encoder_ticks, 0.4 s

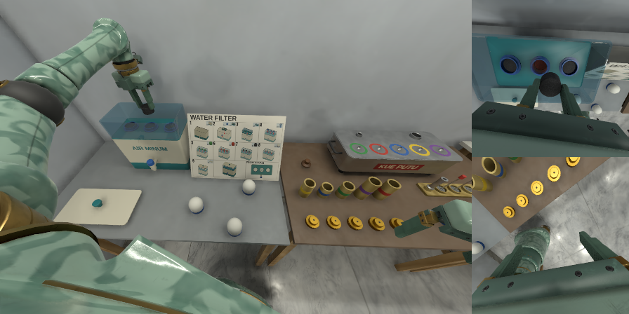R joints 94 72 -88 124 -126 110 -163, 385 -318 270, 0 0 -100, 0 -100 0, 110. L joints 91 63 -69 56 125 -127 47, 503 576 323, 1 -2 -100, 20 -98 2, 40. Torso joints 345. Base. Head 24 48. Camera 136 32 639, 61 27 -74, 41 -91 0
3113,2864,1050,3463,610,3295,196,110,3084,2770,1259,2687,3473,608,2588,40,345,0,0,2048,2320,2593

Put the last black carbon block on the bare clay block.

3113,2865,1050,3463,610,3296,196,110,2998,2759,1283,2608,3380,738,2441,1,345,0,0,2048,2320,2594
